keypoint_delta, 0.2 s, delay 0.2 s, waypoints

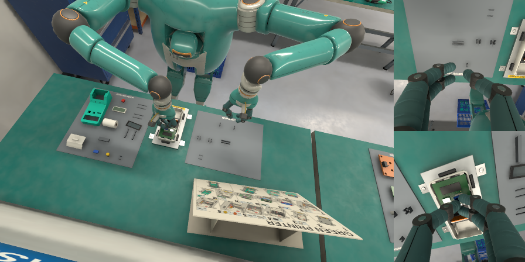R -75 694 381, 1 100 0, -89 1 45, 0, tips 0 -6 144, 12 7 146, -12 4 145. L 188 593 373, 0 100 0, -98 0 20, 12, tips 0 15 146, 12 -14 147, -12 -14 147. Base. Camera 761, 7 89 46, 100 -8 0

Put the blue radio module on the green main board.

R500506500500500500500500500t500502499i500497499m500500500 L498499500506500498497500500t500500500i500500500m500501500 B500500500
